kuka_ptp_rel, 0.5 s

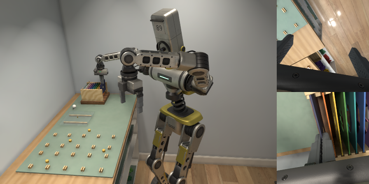R joints 75 112 -88 70 -80 81 -88, 153 -713 173, 0 1 -100, 70 -71 0, 2. L joints 135 26 -122 67 -51 98 -147, 500 197 430, 0 0 -100, 0 100 0, 110. Torso joints 445. Base. Camera 969 873 860, -55 -73 -41, -78 62 -4

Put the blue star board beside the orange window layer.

R: PTP_REL {A1 3.06, A2 -1.54, A3 -8.34, A4 -1.05, A5 1.09, A6 -5.50, A7 -0.48}
R: GRIP(0.0)
L: PTP_REL {A1 -0.07, A2 -0.03, A3 -0.02, A4 0.19, A5 -0.03, A6 -0.17, A7 0.15}
SET_torso({t1 1.3})
